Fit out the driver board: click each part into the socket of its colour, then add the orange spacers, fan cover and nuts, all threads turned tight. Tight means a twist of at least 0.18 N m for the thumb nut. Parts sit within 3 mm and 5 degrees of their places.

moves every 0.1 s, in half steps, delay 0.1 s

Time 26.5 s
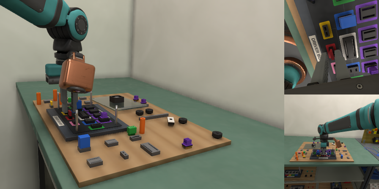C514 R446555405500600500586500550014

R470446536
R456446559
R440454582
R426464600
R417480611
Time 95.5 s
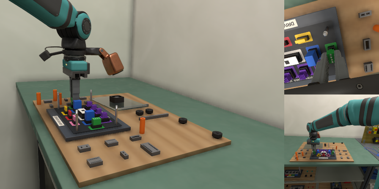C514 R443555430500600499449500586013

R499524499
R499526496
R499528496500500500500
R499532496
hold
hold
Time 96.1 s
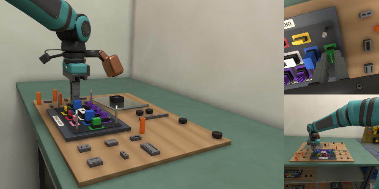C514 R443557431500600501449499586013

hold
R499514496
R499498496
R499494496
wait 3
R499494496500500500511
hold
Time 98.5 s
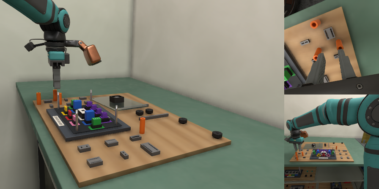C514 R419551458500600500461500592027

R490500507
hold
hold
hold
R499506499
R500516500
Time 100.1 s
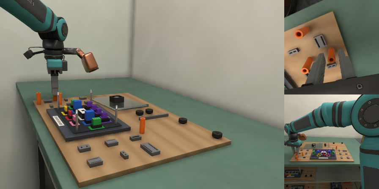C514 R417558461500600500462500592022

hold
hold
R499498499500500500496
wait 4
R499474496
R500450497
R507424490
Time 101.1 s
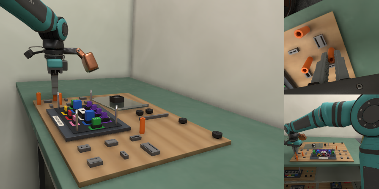C514 R417557461499600500462500592013

R519414485
R541420473
R564430460
R587446444
R608460434
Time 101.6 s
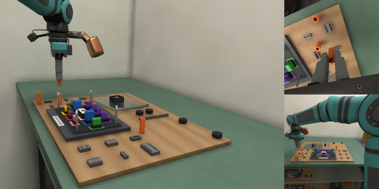C514 R423542457499600500462500592013

R618472427
R621480424
R610490431500500497500
R596496439
R571502453
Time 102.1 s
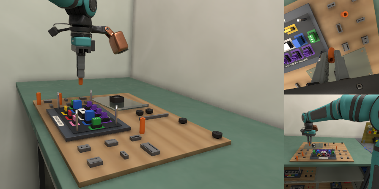C514 R446537443499600500462499592013

R547506468
R525506483
R510502491
hold
hold
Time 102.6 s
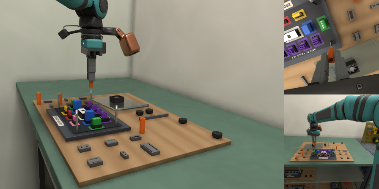C514 R455539438500600500462500592013

R499496499
hold
R499498499
R499502499
R497506500
R497510500
R497516500
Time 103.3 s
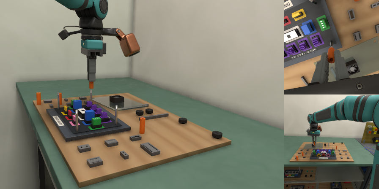C514 R455539438500600500462500592013

R497524497501500501500
R499534496
R499546499
R500548497
R499548499
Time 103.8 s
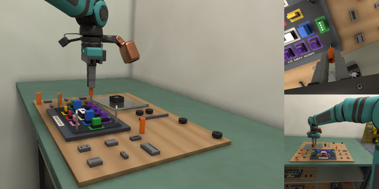C514 R454546438499600501462499592013

R499542499
R499532499
R499520499
R499510499
R499502499
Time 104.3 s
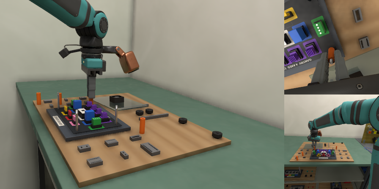C514 R454554438499600501462499592013

hold
hold
R499496499500500500510
hold
hold
hold
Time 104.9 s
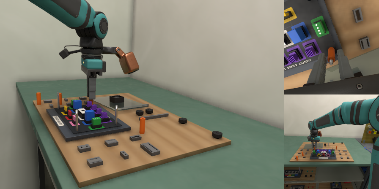C514 R454554438499600500462499592023

R499488499
R499472499
R497456497
R496444498
R487448501
R473458506
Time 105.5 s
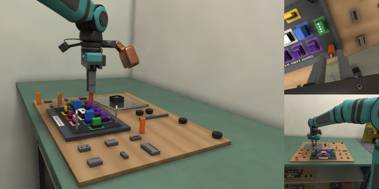C514 R454548438499600501462499592023

R451474512500500500504
R430488521
R408502530
R392514534
R390524534500500500500
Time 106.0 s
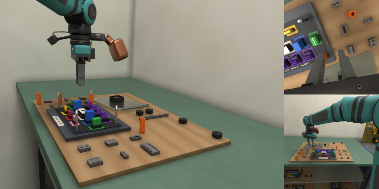C514 R443544442500600500462499592027

R400530530
R421530524
R444530516500500500500
R466520510
R481512503
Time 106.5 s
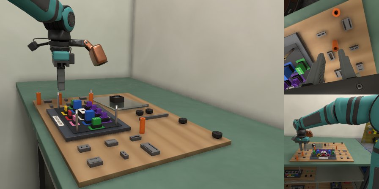C514 R426550448500600500462500592027

hold
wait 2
R499498499
R499502501
R498508504
R498516504
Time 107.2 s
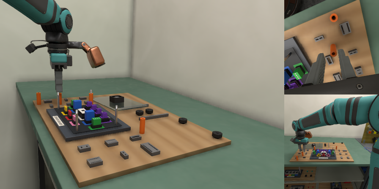C514 R424552448500600500462500592027

R500524503
R500528500
R499524499
R499516499
R499508499
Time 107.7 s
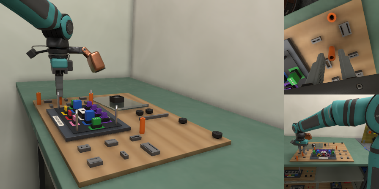C514 R425556449500600500462500592027

R499502499
hold
R499498499500500500482
hold
hold
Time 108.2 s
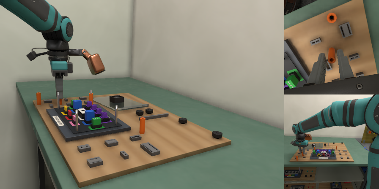C514 R424558449500600500462500592013

hold
R499496499500500500496
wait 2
R499482496
R499464496
R502444490
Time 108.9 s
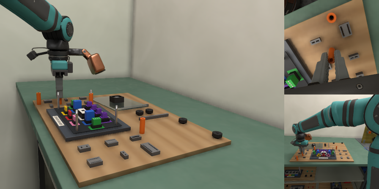C514 R424557449500600500462500592013

R504432480
R510426461
R515424440
R522428417
R527438405
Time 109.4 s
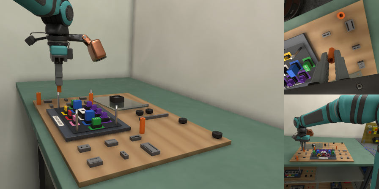C514 R426544443500600500462500592013

R525458403
R523476413
R518494434
R512504454
R507506475
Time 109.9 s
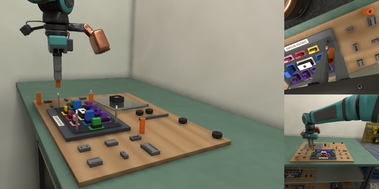C514 R431537426500600500462500592013

hold
hold
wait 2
R497502497
R496506496
R496510496
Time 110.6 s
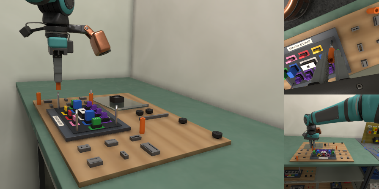C514 R432539424500600500462500592013

R497514497
R497520497
R499528499
R497538497
R499546499
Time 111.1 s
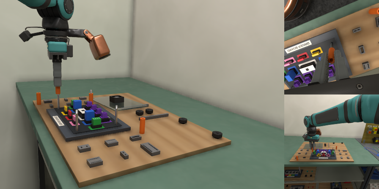C514 R432542424500600500462500592013

R499550499
R499546499
R497538497
R497528497
hold
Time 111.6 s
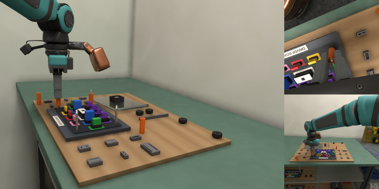C514 R431552424500600500462500592013

hold
hold
hold
R499498499
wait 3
R499498499500500500510
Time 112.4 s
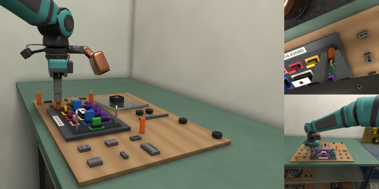C514 R431554424500600500462500592013

hold
R499496496
R499482496
R499466496
R497450500
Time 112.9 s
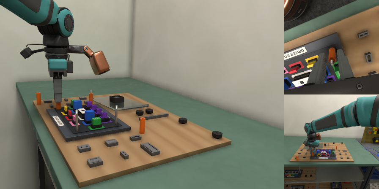C514 R431553424500600500462500592023

R496444501
R485450511
R474462522500500500504
R453480538
R438492554
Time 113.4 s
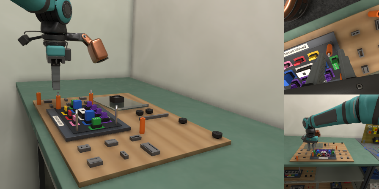C514 R429544426500600500462500592027

R421508567
R410516577
R413526574
R422530566
R441530549
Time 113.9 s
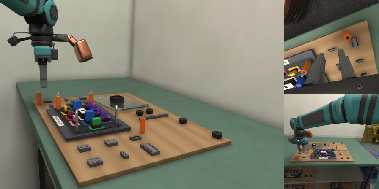C514 R414547440500600499462501592027

R459528532
R478520517
hold
hold
hold
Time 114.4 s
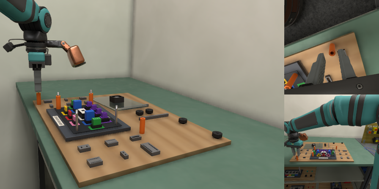C514 R407552446500600500462500592027

R496508498
R497518500
R497528500
R497530500
R499524499
R499516499
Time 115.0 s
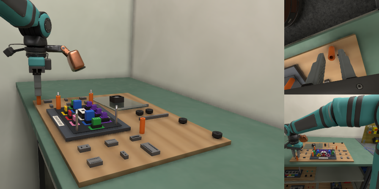C514 R407556446500600500462500592027

hold
R499502499
hold
R499498499501500499482
hold
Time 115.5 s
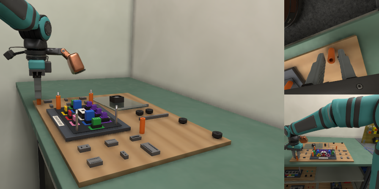C514 R407558447500600500462500592027

hold
hold
hold
R497498497500500500496
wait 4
R499486499
R500476497
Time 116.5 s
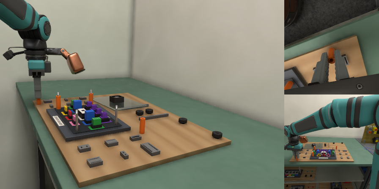C514 R407558446500600500462500592013

R505460493
R511452485
R521444470
R532440455
R547436433
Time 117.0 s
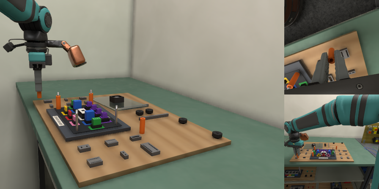C514 R409550444500600500462500592013

R560438418
R572442401
R580448392
R584458385
R587468382
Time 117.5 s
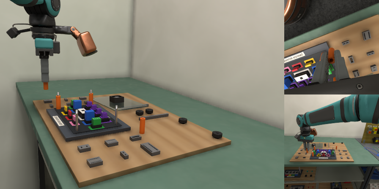C514 R422539427500600500462499592013

R589478381
R589486381
R589494381
R587500382
R583504389
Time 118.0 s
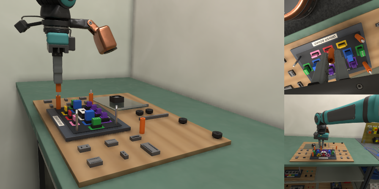C514 R440535403499600501462499592013

R576508397
R564510414
R554510429
R538510449
R525510466
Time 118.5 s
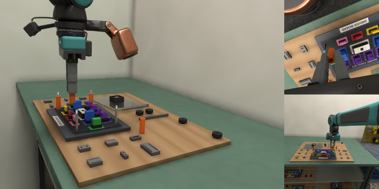C514 R454537385500600500462499592013

R512506481
R505502490
hold
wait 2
R499502499
R500506500501500501500
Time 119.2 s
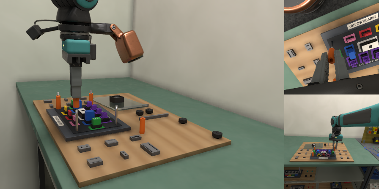C514 R456539382500600500462500592013

R500510500
R500514500
R499520499
R499530499
R499538499
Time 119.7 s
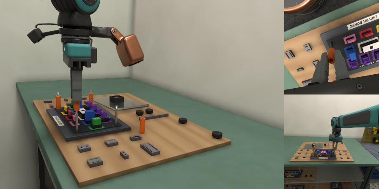C514 R456541382499600500462499592013

R499546499
R499548499
R499548499
R499538499
R499530499
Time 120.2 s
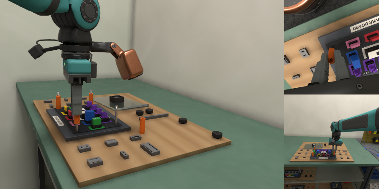C514 R457550382499600500462499592013

hold
R499506499
hold
hold
R499498499500500500510
hold
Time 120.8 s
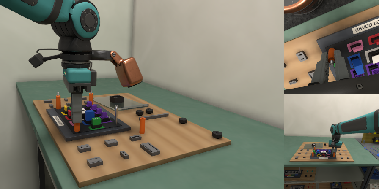C514 R457554382499600501462499592013

hold
hold
R499488499
R499474499
R499458499
R501446499
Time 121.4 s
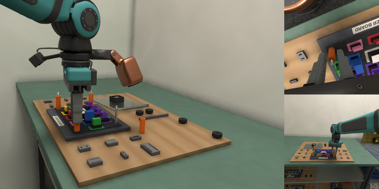C514 R457553382499600500462499592023

R510444502
R524450505
R545460510500500500504
R566472515
R591484522
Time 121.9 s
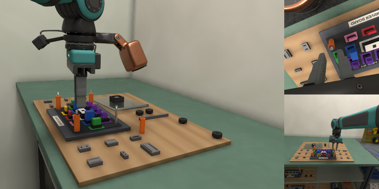C514 R460543383499600501462499592025

R611494526
R625506529499500499500
R628514529
R616524526
R598536521
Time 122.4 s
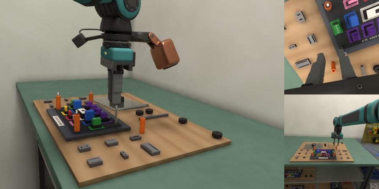C514 R481542388499600500462500592027

R573542517
R552542512
R531534507
hold
R504508499
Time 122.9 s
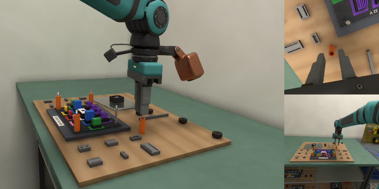C514 R496550392499600500462500592027

hold
hold
R497508497
R497518497
R497528497
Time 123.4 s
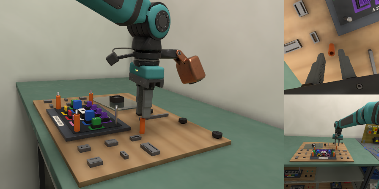C514 R497552392500600500462500592027

R499528499
R499524499
R499516499
hold
hold
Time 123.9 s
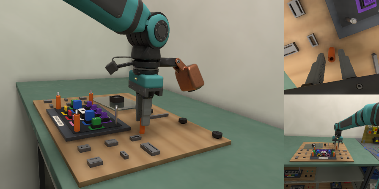C514 R497557392500600500462500592027

hold
R499498496500500500482
hold
hold
R499498499
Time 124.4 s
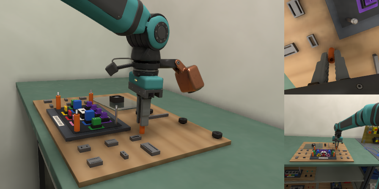C514 R497558392500600500462500592013

hold
R499498499500500500496
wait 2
R499474499
R499450499
R490422501
R479408501
